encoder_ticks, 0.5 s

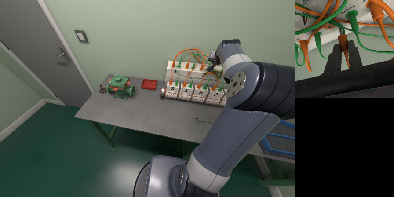R joints 10 28 64 -12 39 16, 696 -140 1133, 72 -26 -64, 34 94 0, 16. Torso joints 429. Base. Head 12 48. Camera 18 170 1453, 65 14 -74, 21 -98 0
2160,2370,2772,1908,2491,2235,16,429,0,0,2048,2185,2594

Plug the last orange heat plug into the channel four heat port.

2197,2390,2743,1955,2495,2174,0,429,0,0,2048,2185,2594
